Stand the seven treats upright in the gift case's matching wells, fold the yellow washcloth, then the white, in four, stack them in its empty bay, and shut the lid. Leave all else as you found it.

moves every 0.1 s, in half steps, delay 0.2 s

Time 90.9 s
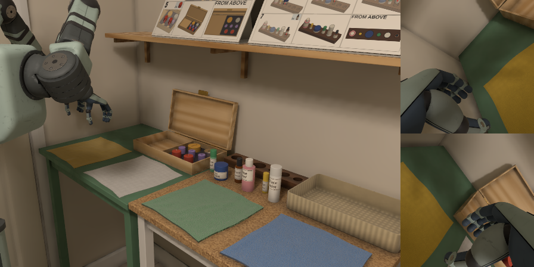C519 R404601581500600500568500573046t513510604i518569605m503569605r490569602e413501531 L369601616500600500440500420046t513490605i517431605m503431605r490431602e341501551

R500522497e500526503 L500522497e500528503
R501540498e500542503 L501540498e499544504
R501550498e499550504 L501550498e500552507
R501550498e499550504 L501548498e500552507
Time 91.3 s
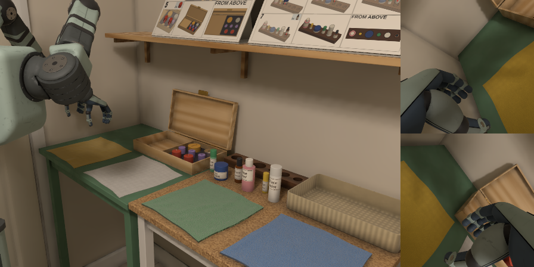C519 R403603581500600500568500573046t513510604i518569605m503569605r490569602e413503532 L369603615500600500440500420046t513490605i517431605m503431605r490431602e342503551

R500542497e500546503 L500542497e499546504
R500538497e502544501 L500538497e500544503
R501532496e501538498 L500530497e500540500
R501516498e502524497 L501516498e500528497
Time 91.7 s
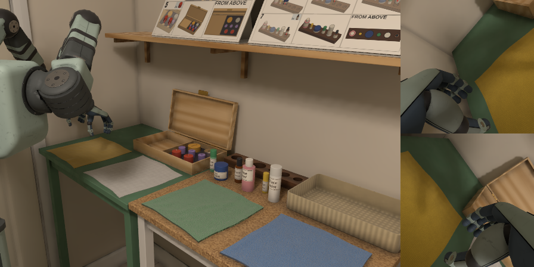C519 R404613581500600500568500573046t513510604i518569605m503569605r490569602e413513532 L369614616500600500440500420046t513490605i517431605m503431605r490431602e342513552

hold
R500498497
hold
L500500497
